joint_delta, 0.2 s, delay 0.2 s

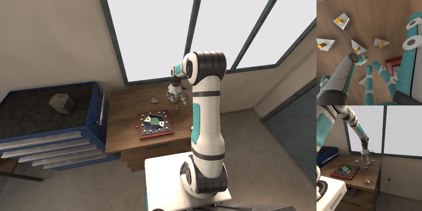R joints 5 39 95 1 48 -117, 628 -47 82, -2 1 -100, -37 93 2, 16, tips 0 -16 147, 112 -37 129, 10 13 147, -9 13 147, -112 -36 130. Torso joints 725. Base. Camera 17 175 804, 61 -10 -79, -16 -99 0

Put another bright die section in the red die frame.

R522548428494517347501t500500500i500500500m500500500r500500500l500500501 B500500500
